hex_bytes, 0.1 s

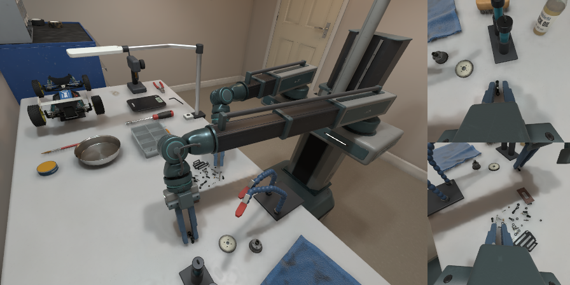R 60 497 534, 2 77 -63, -99 8 6, 10. L -18 521 274, 23 87 -43, -89 1 -45, 17. Camera 1277, 5 61 79, 100 -9 0

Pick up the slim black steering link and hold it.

800800800800800800DFB7FC7FF803800800800C99
